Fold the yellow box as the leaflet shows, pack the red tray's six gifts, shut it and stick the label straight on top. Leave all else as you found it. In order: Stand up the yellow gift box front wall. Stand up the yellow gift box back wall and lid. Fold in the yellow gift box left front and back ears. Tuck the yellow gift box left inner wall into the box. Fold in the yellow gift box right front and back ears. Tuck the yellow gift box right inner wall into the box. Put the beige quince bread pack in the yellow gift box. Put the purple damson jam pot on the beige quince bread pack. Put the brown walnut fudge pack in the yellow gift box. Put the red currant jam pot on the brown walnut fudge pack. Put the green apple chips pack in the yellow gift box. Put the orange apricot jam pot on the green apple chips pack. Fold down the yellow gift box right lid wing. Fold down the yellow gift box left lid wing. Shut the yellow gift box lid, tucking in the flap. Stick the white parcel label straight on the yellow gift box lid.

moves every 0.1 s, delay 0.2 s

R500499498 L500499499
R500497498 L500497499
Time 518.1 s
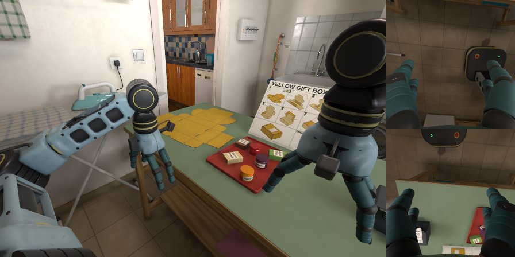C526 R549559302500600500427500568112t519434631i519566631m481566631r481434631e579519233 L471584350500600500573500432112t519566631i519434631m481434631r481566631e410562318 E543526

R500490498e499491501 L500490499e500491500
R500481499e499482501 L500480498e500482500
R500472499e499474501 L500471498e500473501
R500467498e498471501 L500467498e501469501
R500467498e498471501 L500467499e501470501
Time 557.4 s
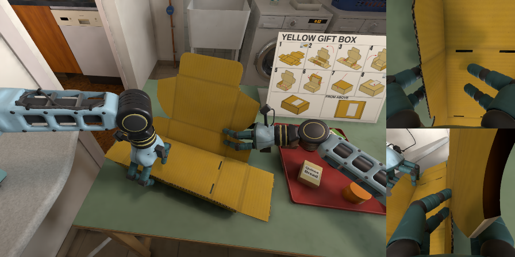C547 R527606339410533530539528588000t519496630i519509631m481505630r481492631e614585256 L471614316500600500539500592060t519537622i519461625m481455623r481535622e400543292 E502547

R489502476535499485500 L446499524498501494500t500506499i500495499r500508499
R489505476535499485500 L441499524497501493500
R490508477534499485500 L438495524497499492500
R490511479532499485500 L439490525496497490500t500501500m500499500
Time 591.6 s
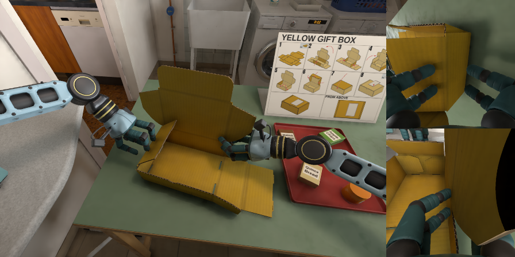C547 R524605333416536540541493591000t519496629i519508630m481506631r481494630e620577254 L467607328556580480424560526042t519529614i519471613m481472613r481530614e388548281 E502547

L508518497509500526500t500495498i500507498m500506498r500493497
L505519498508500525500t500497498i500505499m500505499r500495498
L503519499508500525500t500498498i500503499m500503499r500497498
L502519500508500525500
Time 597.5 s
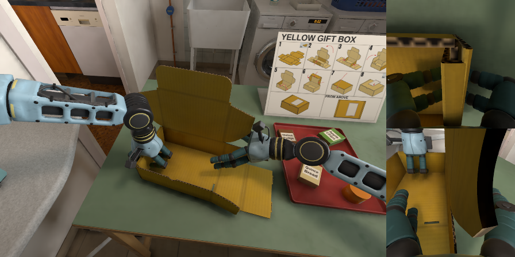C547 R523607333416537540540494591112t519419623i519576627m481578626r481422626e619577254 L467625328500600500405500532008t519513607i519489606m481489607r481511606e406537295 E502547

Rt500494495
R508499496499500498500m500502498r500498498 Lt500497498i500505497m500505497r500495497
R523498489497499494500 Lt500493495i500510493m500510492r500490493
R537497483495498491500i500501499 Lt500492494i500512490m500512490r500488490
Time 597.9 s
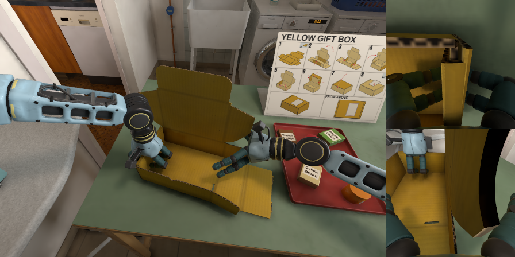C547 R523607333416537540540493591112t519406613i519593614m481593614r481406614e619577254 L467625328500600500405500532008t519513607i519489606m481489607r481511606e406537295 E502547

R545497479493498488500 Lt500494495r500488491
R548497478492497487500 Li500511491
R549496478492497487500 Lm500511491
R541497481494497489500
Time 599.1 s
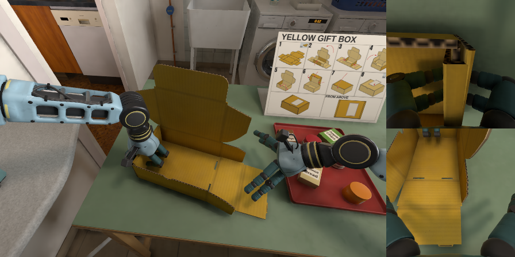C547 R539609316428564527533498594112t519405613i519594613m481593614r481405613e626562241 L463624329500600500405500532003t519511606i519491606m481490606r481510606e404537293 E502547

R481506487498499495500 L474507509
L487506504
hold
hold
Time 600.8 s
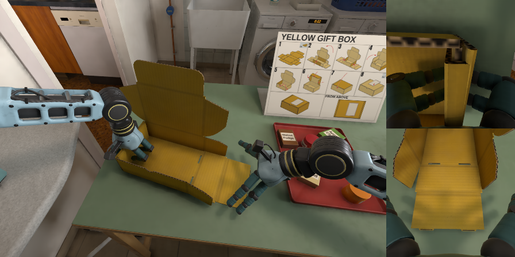C547 R530613311433571523532499595112t519405613i519594613m481593614r481405613e623568248 L452625334500600500405500532003t519511606i519491606m481490606r481510606e397541289 E502547

R472507503
R477506505
R481505505
R486504503
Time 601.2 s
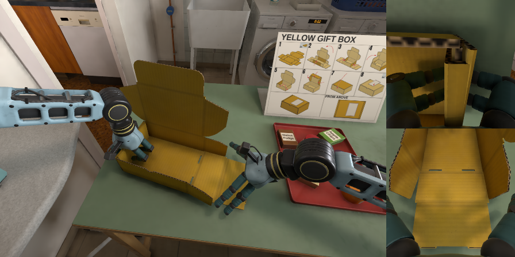C547 R522615312433571524533500594112t519405613i519594613m481593614r481405613e621573254 L452625334500600500405500532003t519511606i519491606m481490606r481510606e397541289 E502547

R492502502t500501501
Ri500501499
Rt500503503
Lt500495497r500488490
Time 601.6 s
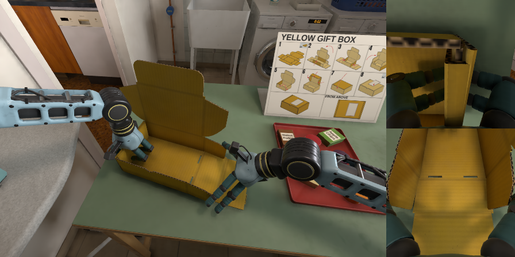C547 R518616313433571524533500594112t519403611i519594613m481593614r481405613e618577258 L452625334500600500405500532003t519511606i519491606m481490606r481510606e397541289 E502547

Rt500504503i500501499
Rt500503503i500499501m500500501r500502501
Rt500509508i500493507m500493506r500508507
Rt500515511i500483513m500483513r500517513
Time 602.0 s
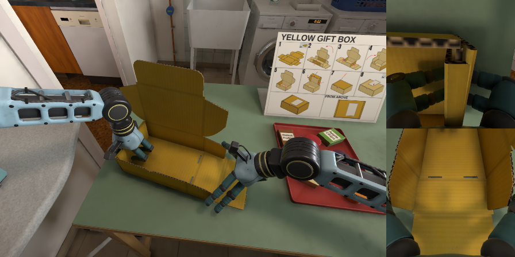C547 R517616313433571523533500594112t519407614i519594613m481593614r481405613e618577258 L452625334500600500405500532004t519511606i519491606m481490606r481510606e397541289 E502547

Rt500523515i500479515m500478515r500524516
Ri500480512m500478512r500522512
Rt500513507i500484509
Rt500509504i500487506m500492503r500507503
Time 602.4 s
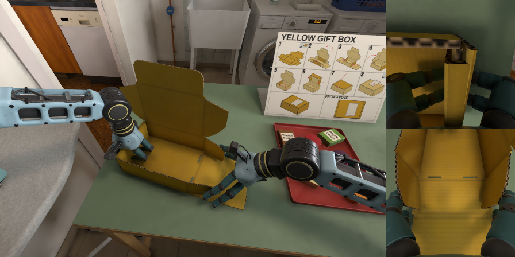C547 R517616313433571524533499594112t519424626i519580624m481577626r481423626e618577258 L452625334500600500405500532004t519511606i519491606m481490606r481510606e397541289 E502547

Rt500507503i500489504
Rt500505502i500491503
Ri500493502
Rt500503501m500496501r500503501
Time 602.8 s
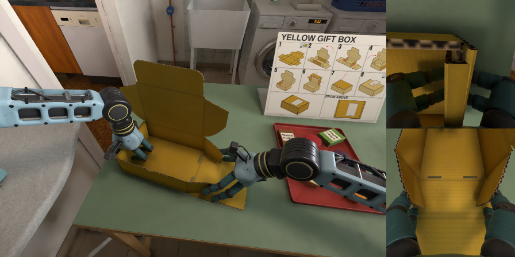C547 R517617313433571524533499594112t519434631i519567631m481567631r481433631e618577258 L452625334500600500405500532004t519511606i519491606m481490606r481510606e397541289 E502547

R498500500499500499500t500507502i500489504m500488504r500511504
R497500500499500498500t500513503i500479505m500478505r500522505
R495500501499500496500t500522504i500465505m500465504r500535504
R493500502498500495500t500525503i500461502m500461501r500540502
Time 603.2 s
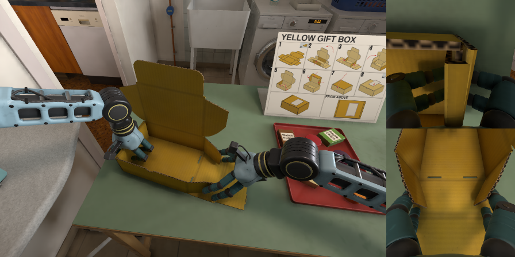C547 R517617313434571524533500594108t519438632i519562632m481560633r481438633e617577258 L452625334500600500405500532004t519511606i519491606m481490606r481510606e397541289 E502547

R493502502498500494500t500520502m500467500r500536500
R493503503498501494500t500512499i500486497m500481497r500524497
R494504503498501493500t500502498i500498497m500496497r500509497 L499504499
R494504503499501494500t500497497i500506497m500506497r500500497
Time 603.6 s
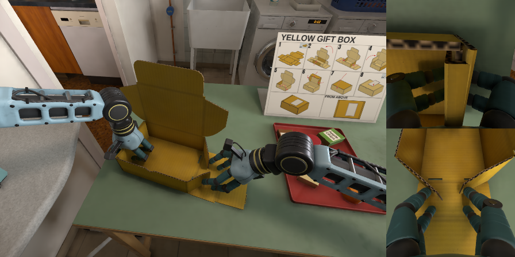C547 R516616314437575522533500594048t519462636i519526636m481527636r481467637e616578262 L452625334500600500405500532004t519511606i519491606m481490606r481510606e397541290 E502547

R495503503499500494500t500498496i500508497m500510497r500495496 L499505499
R495503502499500494500t500498497i500509498m500510498r500494497 L499506499
R495502501499500494500t500496499i500511499m500512499r500490499
R495501501498500494500t500494500i500513500m500514500r500487500
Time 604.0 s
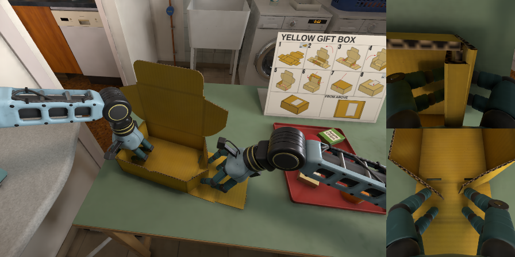C547 R514616314443579520533500594052t518461632i519530632m481529632r481469632e613579266 L452625334500600500405500532003t519511606i519491606m481490606r481510606e397541290 E502547

R494501501498500494500t500493500i500513499m500514500r500486500
R494501502498500493500t500497499i500507499m500507499r500491499
R493501502498500492500i500504499r500494499
R491501503498500492500i500499500m500499500r500500499
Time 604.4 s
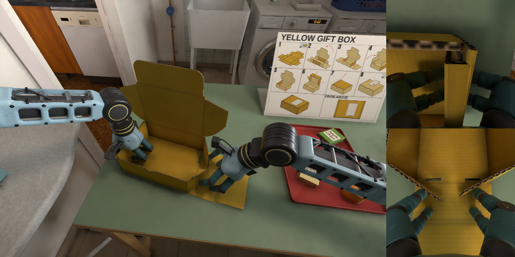C547 R513617315448583518533500594072t518455631i519543632m481543632r481458632e610580270 L452625334500600500405500532003t519511606i519491606m481491606r481510606e397541290 E502547

R489501504497500491500t500506500i500491500m500490500r500510500
R486501505497501491500i500490500
R483501506496501490500t500507500i500489498m500490497r500511497
R479502508496500488500i500492499
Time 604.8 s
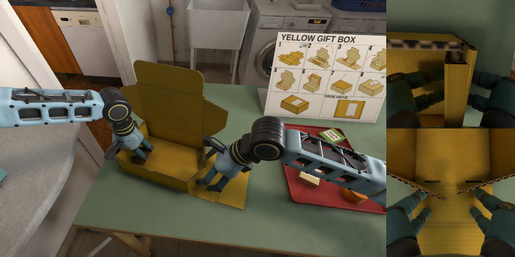C547 R511617316455588516533500594069t518457631i519542631m481540631r481460631e605580275 L452625334500600500405500532003t519511606i519491606m481491606r481510606e397541290 E502547

R476501510496500487500t500501501i500498500m500500499r500500499
R473500511496500485500t500495501i500508501m500510502r500490502
R472500511495500483500t500492500i500513501m500514502r500486502
R472501511494500481500t501489500i500516501m500514502r500486502
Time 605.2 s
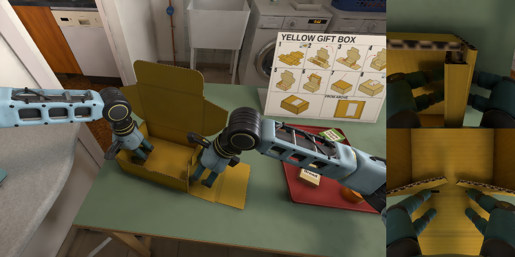C547 R505618318467594512533500594057t518461631i519534630m481534629r481466629e595580284 L452625334500600500405500532003t519511606i519491606m481490606r481510606e397541289 E502547

R474502510494500481500t501490500i500514500
R476501508494500482500t501490499i500513499m500507500r500492500
R481501506495500484500t500493499i500510499
R486500504496500487500t500493499i500509499m500505500r500495500
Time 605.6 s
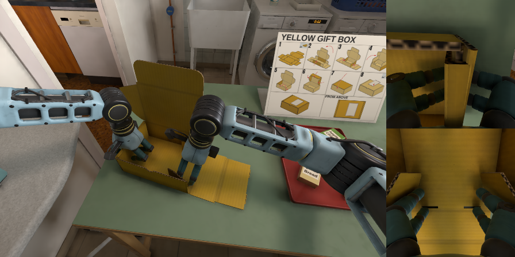C547 R498619321486599505533500594085t519449631i519550632m481548632r481452631e579577293 L452625334500600500405500532003t519511606i519491606m481490606r481510606e397541289 E502547

R491500502498500491500i500506499m500504500
R495494501
R498474500t500499500i500503499
R501454498t500507501i500491502m500491501r500509501e502470507 L500505499
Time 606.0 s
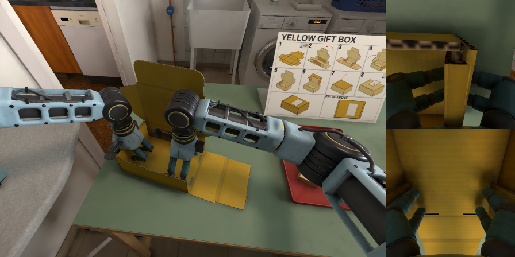C547 R494619323500600500533500594100t519442631i519559631m481553631r481446631e566574297 L452625334500600500405500532003t519511606i519491606m481490606r481510606e398541289 E502547

R509440493501497501500t500517502i500475503m500476501r500524501e513453508 L500502499
R518441488502491502500t500527501i500460500m500462497r500538497e525447505 L499500499
R528456483503481504500t500528498i500458494m500461492r500540492e538462498 L499498499499500498500
R534473481504471506500t500525494i500465489m500468487r500532487 L499497499498500496500
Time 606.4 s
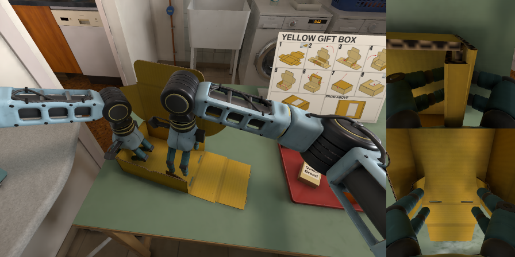C547 R495605322500600501532499595074t519454632i519545633m481540633r481460633e566566299 L452625334500600500405500532003t519511606i519491606m481490606r481510606e398541289 E502547

R537487481505464507500i500479491m500483488r500517487 L500497498498500494500
R535495483506464507500t500483496i500526495m500527494r500473494 L501497499498500493500t500495497r500488488
R525498488504474504500t500481492i500531495m500527494r500473494
R514500493502486502500t500485492i500527495m500522495
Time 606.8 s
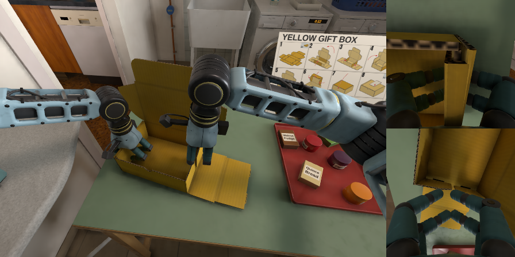C547 R505596316492600506502495600009t519482627i519507625m481507622r481493621e580558297 L452624334504600498405504532004t519511606i519491606m481490606r481510606e397541288 E502547

Rt500498492i500509493
Rt500502499i500500499m500501499r500499499
Rt500509498i500486496m500488496r500512496
R501499499500499500500t500501499i500499499m500499499r500502499
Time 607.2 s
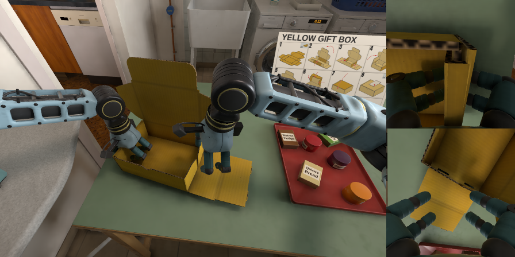C547 R509596314488599507485491599055t519464619i519536620m481532617r481467617e588559294 L452624334507600497405508532004t519511606i519491606m481490606r481510606e395542287 E502547

R506499497502495501500t500504498i500494498m500494498r500506498 L501498498500500498500
R511500495503489502500t500498498i500505498m500507501r500493501 L501497498499500497500
R516501492504485503500i500503498 L501497498499500497500
R519501492504482504500
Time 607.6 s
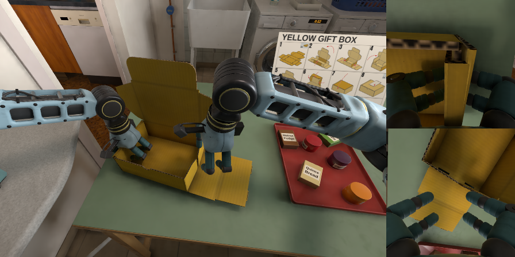C547 R510596314488599507482491598044t519469618i519529618m481527615r481473615e589559293 L452624334508600497405509532004t519511606i519491606m481490606r481510606e395542287 E502547

R524503490506476505500 L501499499
R528506489509470506500 L501499499500500499500
R531510487512466507500
R532512487514464507500
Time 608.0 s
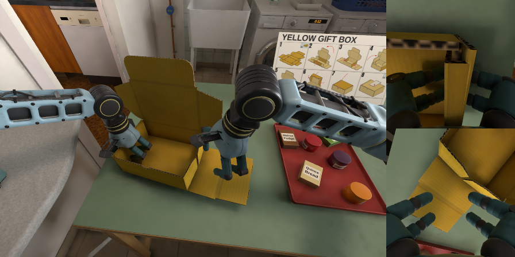C547 R516596311481598510462484591049t519467616i519533617m481533616r481467616e597560289 L452624333510599496406511531004t519511606i519491606m481490606r481510606e394543286 E502547

R532515487515464507500
R531517488516464507500
R531518488516464507500
R530517489516465507500
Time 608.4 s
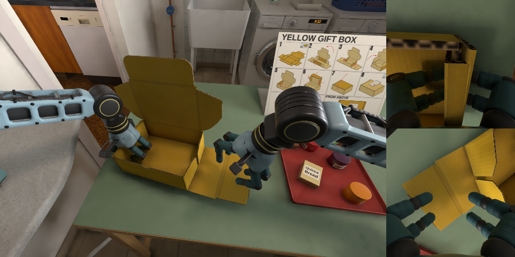C547 R526600308469594515433467566049t519467616i519533617m481533616r481467616e611564275 L452624333511599496406511531004t519511606i519491606m481490606r481510606e394543286 E502547

R523512491512474505500
R513507495
R505503498503493501500
L499500500
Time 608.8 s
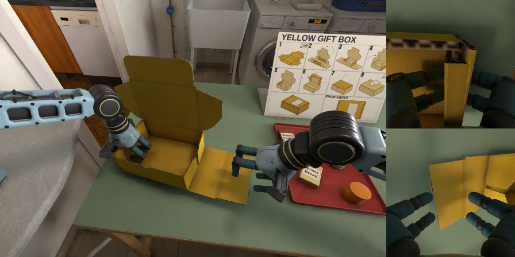C547 R534605305456588516418453533049t519467616i519533617m481533616r481467616e622563257 L452624334511599496406511531004t519511606i519491606m481490606r481510606e394543286 E502547

hold
hold
hold
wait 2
R501499499 L500499498
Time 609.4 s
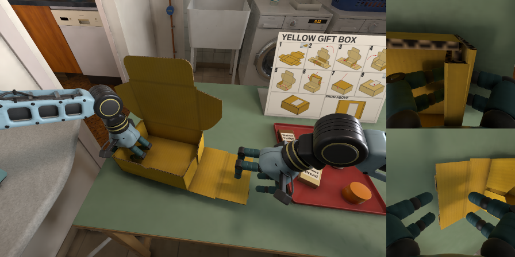C547 R535606305456588516417453529049t519467616i519533617m481533616r481467616e623563254 L452624334510599496406511531004t519511606i519491606m481490606r481510606e394543286 E502547

R501499498
hold
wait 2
R499515498501501503500
R499528496502501507500
